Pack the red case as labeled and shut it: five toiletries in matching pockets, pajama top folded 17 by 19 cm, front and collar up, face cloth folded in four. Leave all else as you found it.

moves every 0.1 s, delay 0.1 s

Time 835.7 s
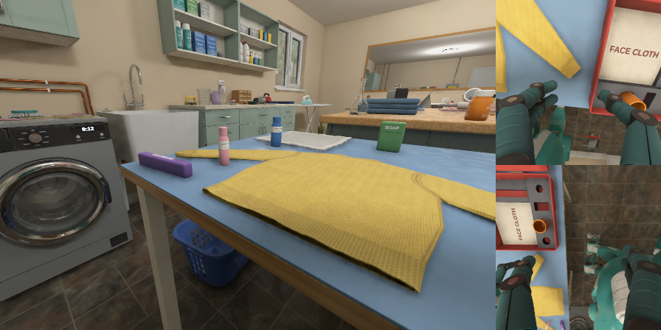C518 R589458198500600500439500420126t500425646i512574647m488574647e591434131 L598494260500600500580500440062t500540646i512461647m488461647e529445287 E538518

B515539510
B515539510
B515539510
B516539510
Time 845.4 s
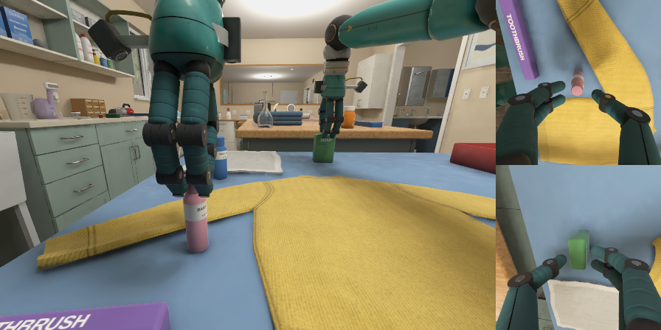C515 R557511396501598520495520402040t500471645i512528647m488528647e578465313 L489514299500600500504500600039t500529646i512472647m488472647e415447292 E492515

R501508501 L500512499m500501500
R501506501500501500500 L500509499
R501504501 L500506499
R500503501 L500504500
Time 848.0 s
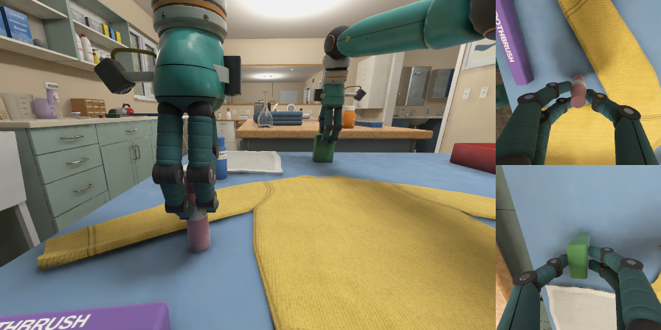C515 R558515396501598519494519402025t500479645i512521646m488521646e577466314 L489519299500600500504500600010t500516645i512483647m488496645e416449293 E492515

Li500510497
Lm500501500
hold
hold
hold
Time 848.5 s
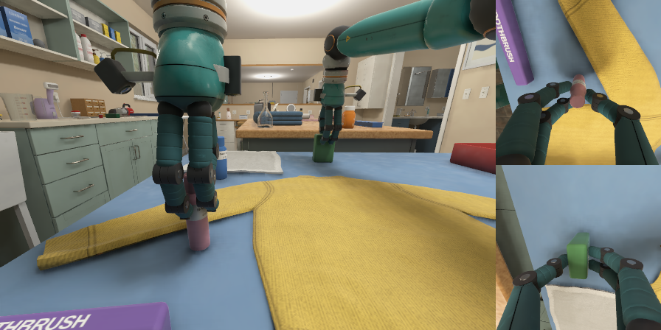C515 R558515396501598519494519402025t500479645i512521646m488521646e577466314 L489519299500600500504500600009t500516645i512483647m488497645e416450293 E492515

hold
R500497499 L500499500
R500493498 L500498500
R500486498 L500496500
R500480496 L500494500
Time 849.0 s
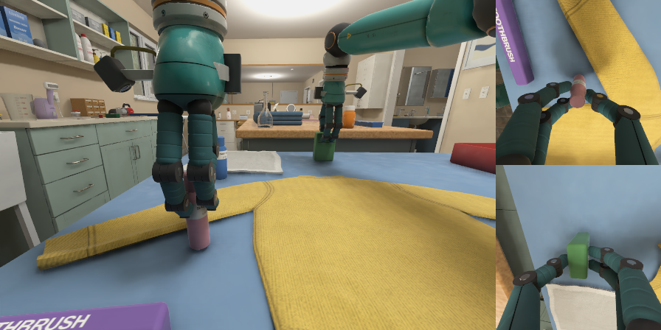C515 R558512396501598520494520402025t500479645i512521646m488521646e578465313 L489518299500600500504500600009t500516645i512483647m488497645e416449293 E492515

R500474493 L500492500
R502471489499499500500 L500490500
R504474484499494500500 L500489500
R507481478500488500500 L500490500
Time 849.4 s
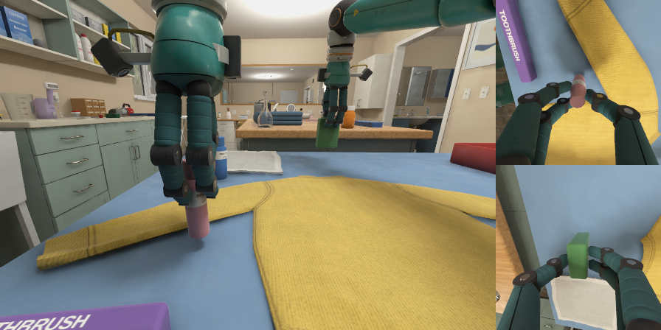C515 R558501392500598519496519402025t500479645i512521646m488521646e581461312 L489515299500600500504500600009t500516645i512483647m488497645e415448292 E492515

R510487472500485500500 L500490500
R511489468499483500500 L500489500
R511490467499483500500 L500489500
R511490468499483501500 L500490500
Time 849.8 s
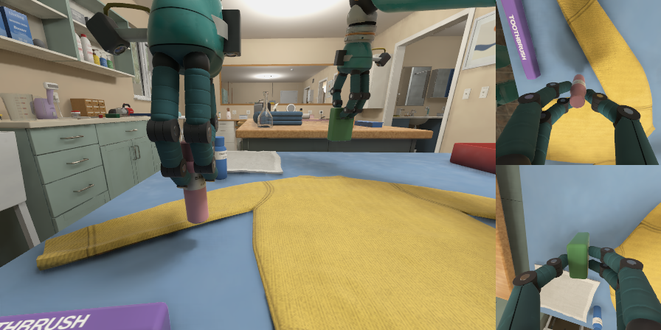C515 R562495380497598519519519404025t500479645i512521646m488521646e596460307 L489510299500600500504500600009t500516645i512483647m488497645e415445292 E492515

R512491468499483501500 L500490500
R512491468499483500500 L500490500t500494498i500511496
R511490467499483500500 L500490500
R511490468499483501500 L500490500
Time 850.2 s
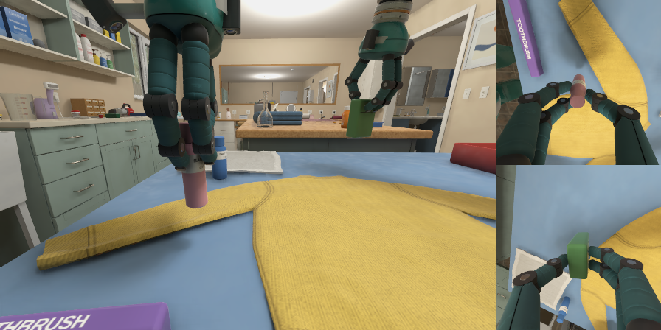C515 R567492366492598518542519411025t500479645i512521646m488521646e609459298 L489506299500600500504500600009t500516645i512483647m488497645e415443291 E492515

R512491468499483501500 L500489500
R512492468499483500500 L500489500
R512493469499483500500 L500490500
R512495469499483500500 L499490500
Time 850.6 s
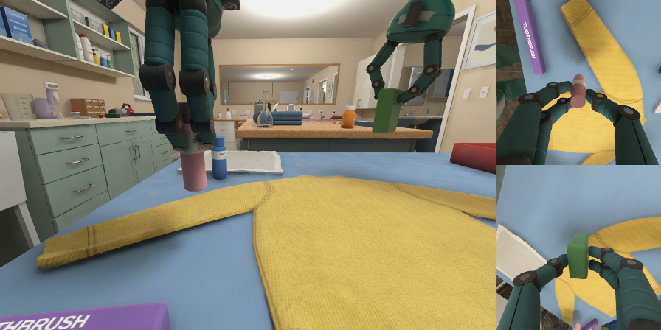C515 R572488352488598515564519425025t500479645i512521646m488521646e620456287 L489501299500600500504500600009t500517645i512483647m488497645e415441290 E492515

R512496469499483500500 L499490500
R512497469500483501500 L499491499
R513498470500483501500 L499492498
R513498470499483500500 L498492497
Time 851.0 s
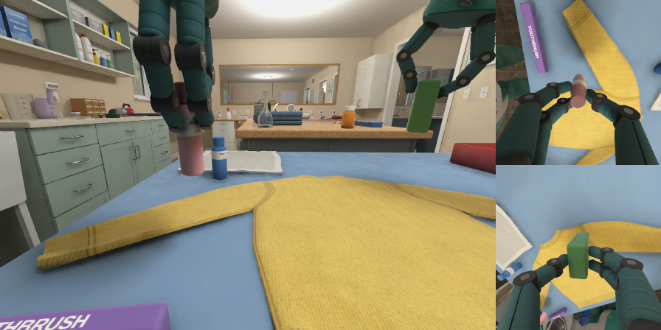C515 R578486336484598511582519447025t500479645i512521646m488521646e629450272 L489497299500600500505500600009t500517645i512483647m488497645e415438289 E492515

R512498470499483500500 L497493497500498500500
R513498470499483500500 L496494496500496500500
R513498469499483500500 L495495495500495500500
R513498469500483500500 L495496495500495500500
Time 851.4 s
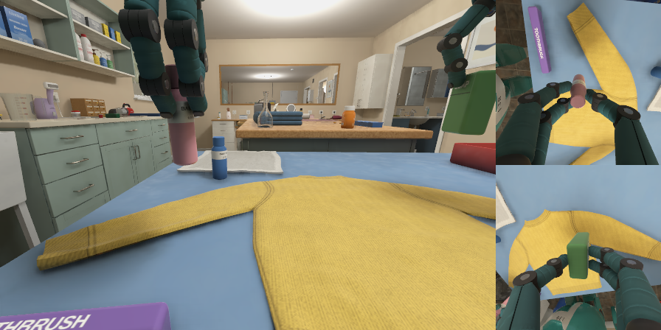C515 R583486323482598506593519469025t500479645i512521646m488521646e633443258 L487494297500600500500500600009t500517645i512483647m488497645e413437288 E492515

R513498470500483500500e502481465 L494497494500495500500
R512497470499483501500e501485467 L493497493500495500500
R512497470499483501500e499487468 L493497493500496500500e493494494
R512498470500483500500e498488469 L494497494500496500500e494494494
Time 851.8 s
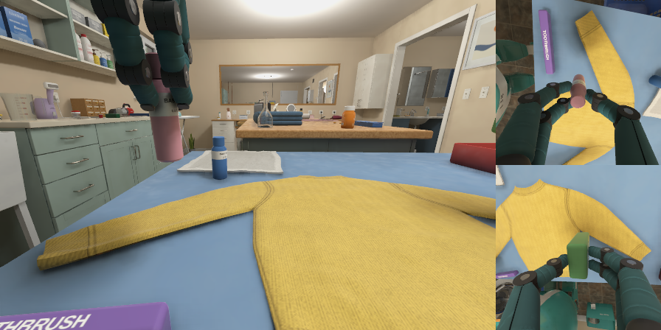C515 R588485311481598502598519491025t500479645i512521646m488521646e633436246 L485493294500600500493500600009t500517645i512483647m488497645e411436286 E492515

R510499474500486500500 L495498494500496500500
R508498480499489500500 L496499496499497500500
R506499487499492500500 L497499498499498500500
R503499493500495500500 L498499498500498500500
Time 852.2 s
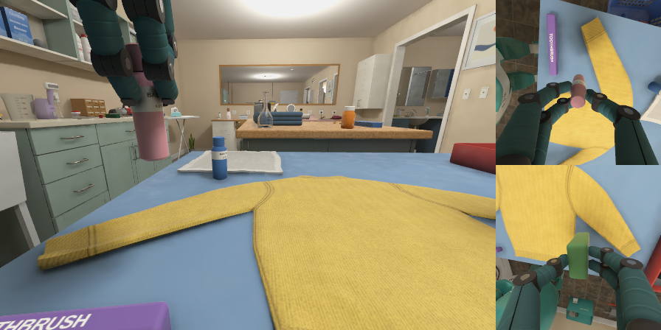C515 R592484301481598498598519510025t500479645i512521646m488521646e632432235 L482492292500600500488500599009t500517645i512483647m488497645e408434284 E492515

R502500497
R501500499
hold
hold
B500499500
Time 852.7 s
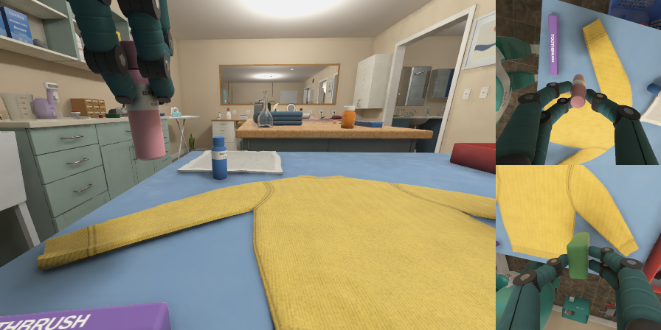C515 R593485300481598497597519513025t500479645i512521646m488521646e632432232 L482492292500600500487500599009t500517645i512483647m488497645e408434284 E492515

B499496498
B498491496
B496486495
B495482493
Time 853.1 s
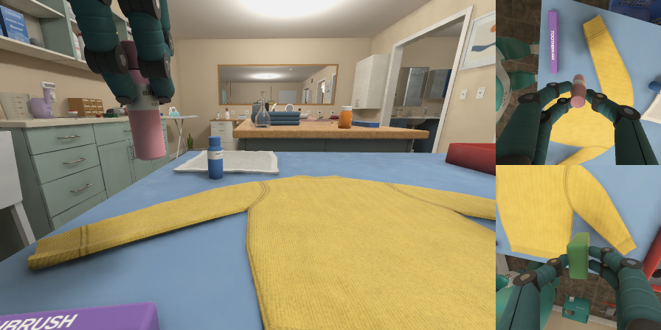C515 R593484300481598497597519513025t500479645i512521646m488521646e632432232 L482492292500600500487500599009t500517645i512483647m488497645e408434284 E492515

L501500500 B494479491
B493475490
Li500512495m500499500 B492471489
B491469488
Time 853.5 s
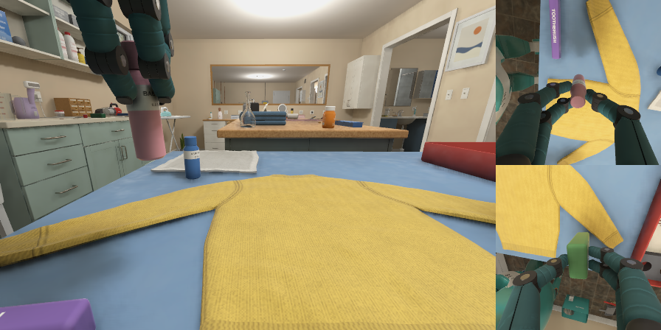C515 R593484300481598497597519513025t500479645i512521646m488521646e632432232 L482492292500600500487500599009t500517645i512483647m488497645e408434284 E492515

B491467486
B490465485
B490463485
B490462485
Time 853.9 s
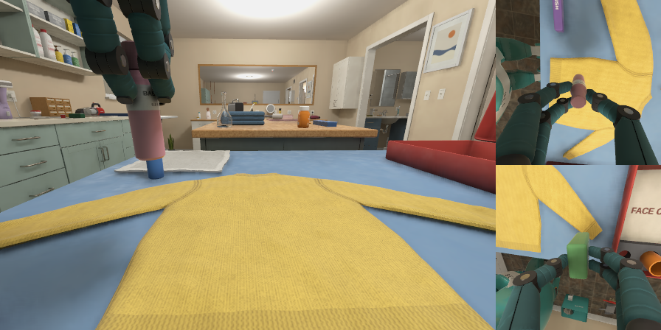C515 R593484300481598497597519513025t500479645i512521646m488521646e632432232 L482492292500600500487500599009t500517645i512484646m488496645e408434284 E492515

B490462485
B490463486
B490465486
B490466486
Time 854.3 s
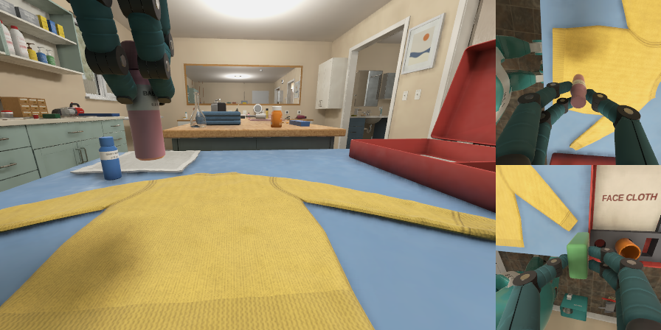C515 R593485300481598497597519513025t500479645i512521646m488521646e632432232 L482492292500600500487500599009t500517645i512484646m488496645e408434284 E492515

B491468487
B492471488
B493474489
B494477491
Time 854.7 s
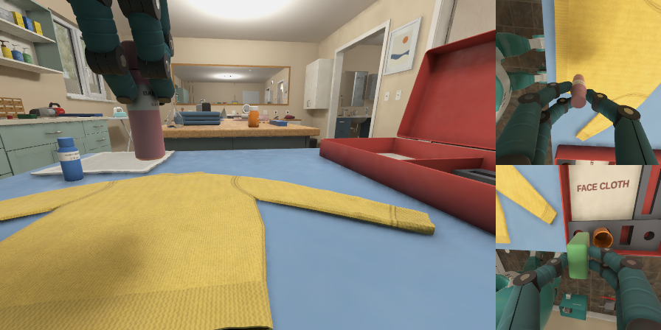C515 R593485300481598497597519513025t500479645i512521646m488521646e632432232 L482492292500600500487500599009t500517645i512484646m488496645e408434284 E492515

B495481493
B496485494
B497489495
B498494497
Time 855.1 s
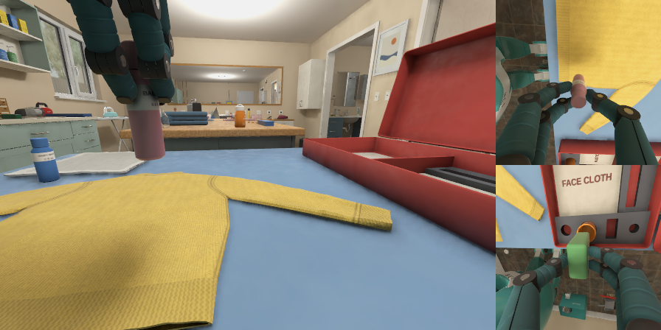C515 R593485300481598498597519513025t500479645i512521646m488521646e631432233 L482492292500600500487500599009t500517645i512484646m488496645e407434284 E492515

hold
hold
hold
hold
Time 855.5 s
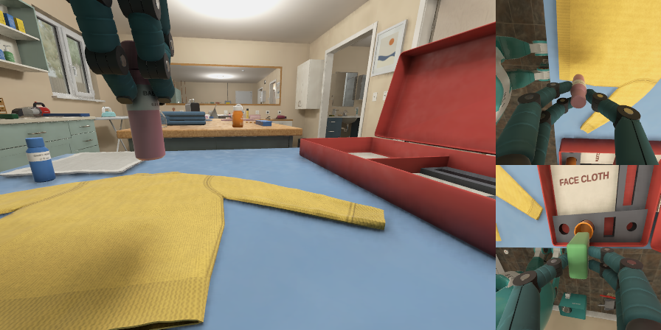C515 R593484300481598497597519513025t500479645i512521646m488521646e632432232 L482492292500600500487500599009t500517645i512484646m488496645e408434284 E492515

hold
R502500501
R504500502
R507501503
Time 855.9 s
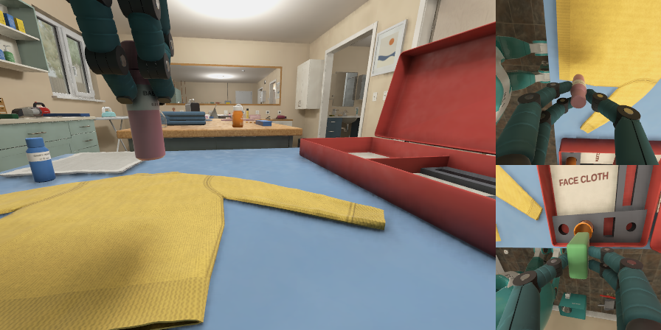C515 R594485300481598497597519513025t500479645i512521646m488521646e632432232 L482492292500600500487500599009t500517645i512484646m488496645e408434284 E492515

R511502505500500499500
R516503507
R519504509500499498500
R520504509
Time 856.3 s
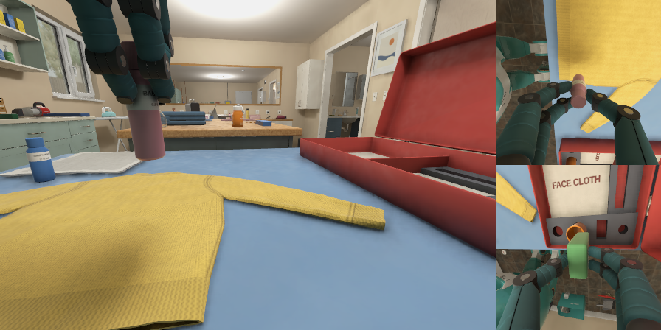C515 R600486303483598497598518513025t500479645i512521646m488521646e632432234 L482492292500600500487500599009t500517645i512484646m488496645e408434284 E492515

R519504509500500498500
R516507507
R513511505
R507516503
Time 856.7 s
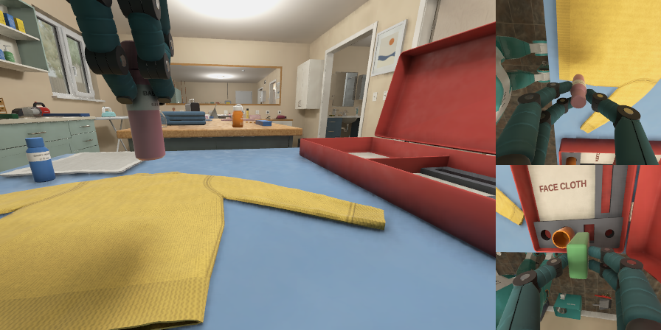C515 R607489306484599497598516513025t500479645i512521646m488521646e632432235 L482492292500600500487500599009t500517645i512484646m488496645e408434284 E492515

R502519502
R500521500
R500522499
R500518499
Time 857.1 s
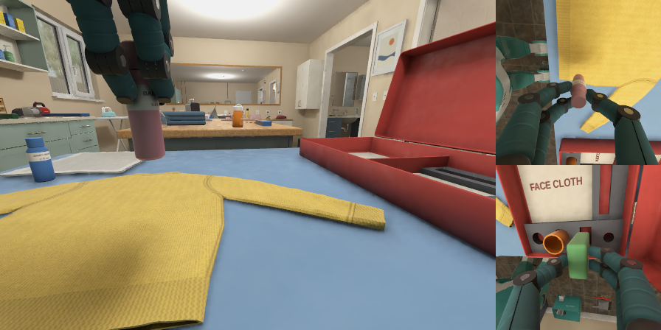C515 R608498307484599497598516513025t500479645i512521646m488521646e632432236 L482492292500600500487500599009t500517645i512484646m488496645e408434284 E492515

R500514500
R500510500
R500506500
hold
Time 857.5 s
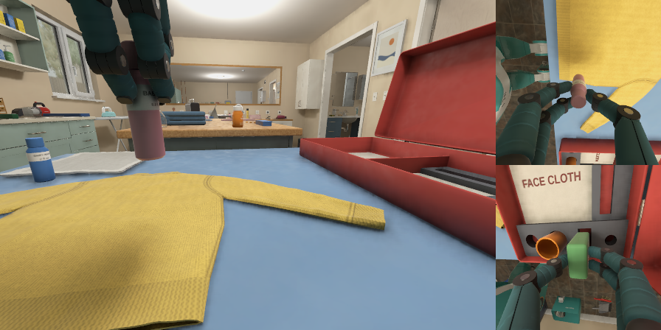C515 R608503307484599497598516513025t500479645i512521646m488521646e632433236 L482492292500600500487500599009t500517645i512484646m488496645e408434284 E492515

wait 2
R500500500
R500502500
R500504500500499500500
R500505501
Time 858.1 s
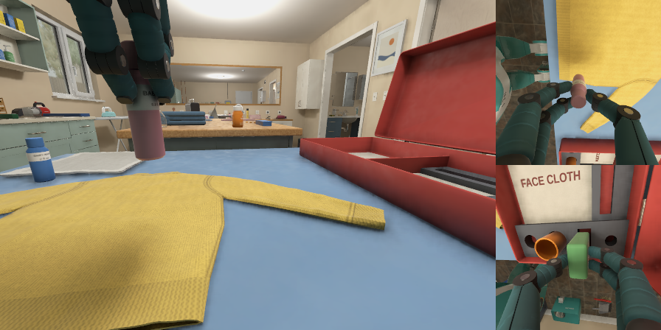C515 R608504307484599497598516514025t500479645i512521646m488521646e632433237 L482492292500600500487500599009t500517645i512484646m488496645e408434284 E492515

R500507501
R501509500501500499500
R500509499
R500509500500500500500
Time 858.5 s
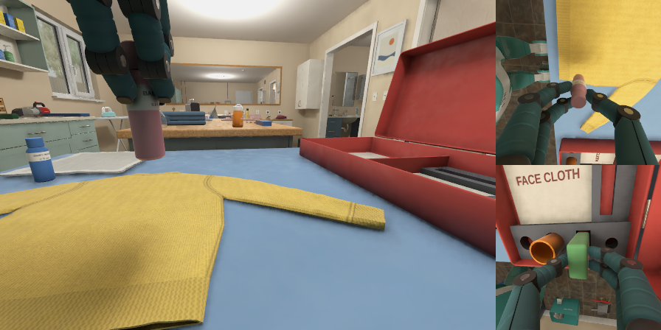C515 R608507307485599498598515514025t500479645i512521646m488521646e633433237 L482492292500600500487500599009t500517645i512484646m488496645e408434284 E492515

R500509500
R500509500
R500508499
R500507500
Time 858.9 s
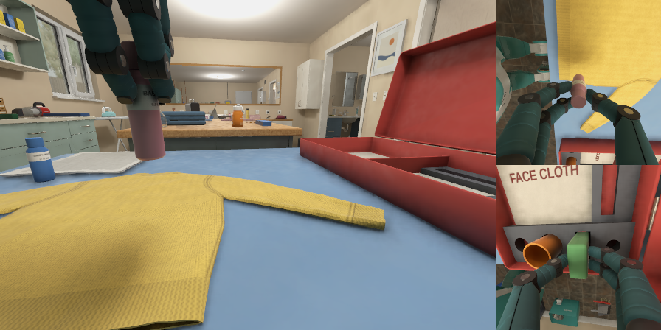C515 R608511307485599498598515514025t500479645i512521646m488521646e633433238 L482492292500600500487500599009t500517645i512484646m488496645e408434284 E492515

R500504500
R500502500
hold
hold
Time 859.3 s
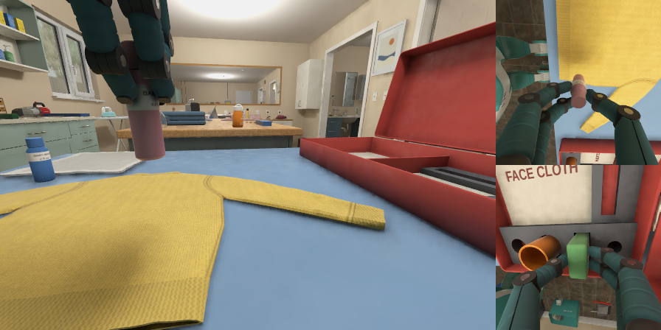C515 R608513307485599498598515514025t500479645i512521646m488521647e633434239 L482492292500600500487500599009t500517645i512484646m488496645e408434284 E492515

hold
R500500500t500503499i500497499m500496499
Rt500499500i500499500m500499500
Rt500498500i500502500m500502500
Rt500498500i500503500m500503500
Rt500497500i500504500m500504500
Rt500495500i500505500m500505500
hold
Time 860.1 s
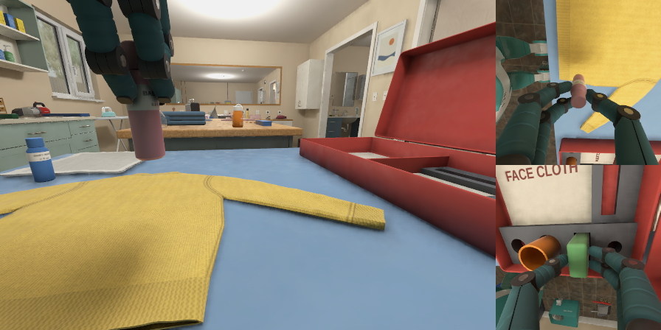C515 R608513307485599498598515514031t500476645i512524647m488524647e633434239 L482492292500600500487500599009t500517645i512484646m488496645e408434284 E492515

hold
hold
Rt500499500
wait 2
R500497500 L501500500
R500494500 L502500501
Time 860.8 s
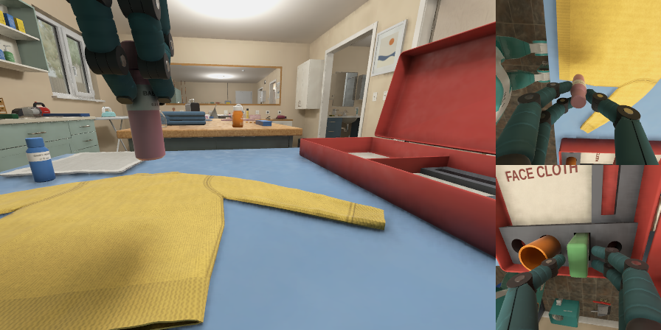C515 R608513307485599498598515514039t500472645i512527647m488527647e633434239 L482492292500600500487500599009t500517645i512484646m488496645e408434284 E492515

R500488500e501501496 L504500501
R500481500e501501495 L506499502
R499475500 L509499503
R498471498500501500500 L510500503
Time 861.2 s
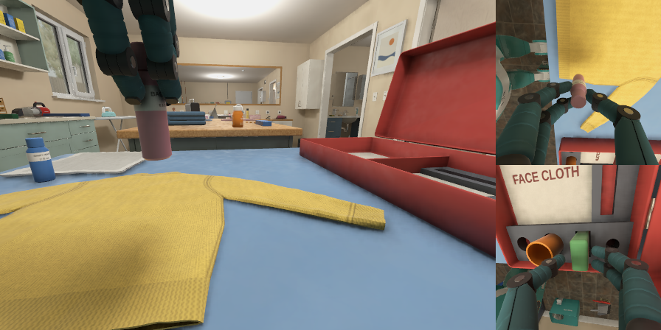C515 R608507307485599498598515514039t500472645i512527647m488527647e633433237 L484492293500600500487500599009t500517645i512484646m488496645e410434285 E492515

R496473494500505498500 L511500503
R492476490500510497500 L511499503
R489480487499513496500 L511499504
R487482485499515496500 L511500504
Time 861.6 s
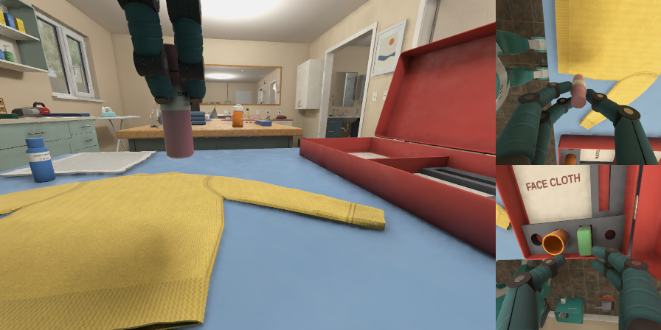C515 R605495304488599499599512504039t500472645i512527647m488527647e631431232 L489492294500600500487500599009t500517645i512484646m488496645e415434287 E492515

R486483483499516496500 L511500504
R485483483499516495500 L511499503
R485483483499516495500 L511499503
R486484484500517496500e496495490 L511500503
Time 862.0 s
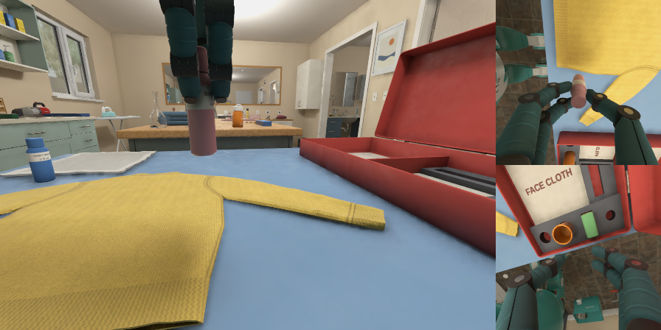C515 R599488296495600500598505481039t500472645i512527647m488527647e629427226 L494492296500600500487500599009t500517645i512484646m488496645e420434289 E492515

R487486484500517497500e499500492 L511500504
R488488485499516498500e501504495 L511500504
R489491486499516499500e502506496 L511500503
R490494486500517499500e503507495 L511500503
